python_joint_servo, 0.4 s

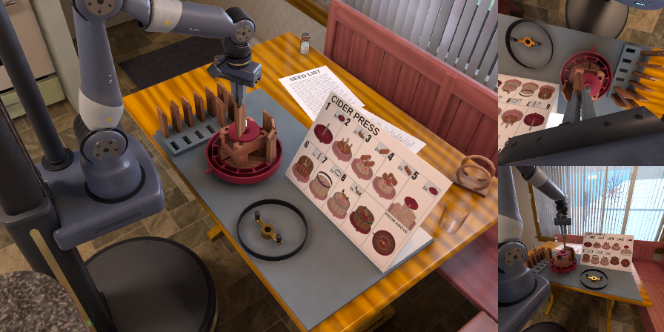R joints 4 16 96 0 68 142, 433 -22 1050, 0 0 -100, -56 83 0, 7. Torso joints 513. Base. Camera -15 -916 1862, 32 60 -73, 88 -48 0
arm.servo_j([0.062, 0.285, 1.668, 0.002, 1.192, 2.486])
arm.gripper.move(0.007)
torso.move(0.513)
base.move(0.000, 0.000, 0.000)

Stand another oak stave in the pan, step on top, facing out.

arm.servo_j([0.172, 0.483, 1.613, -0.005, 1.047, 2.781])
arm.gripper.move(0.000)
